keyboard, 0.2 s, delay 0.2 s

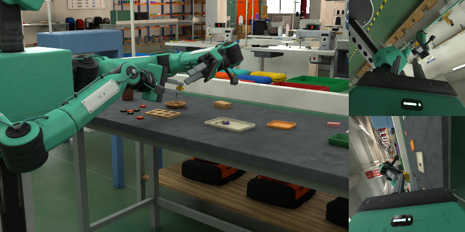R 9 255 1408, 75 27 60, -21 96 -17, 16. L 49 235 1492, -75 30 -59, 23 -72 -65, 33. Camera 458, 0 24 97, 100 1 0

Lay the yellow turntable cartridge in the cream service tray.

R> d1 w1 k7 q2 l6 x16 L> d6 f9 s4 i11 q3 j15
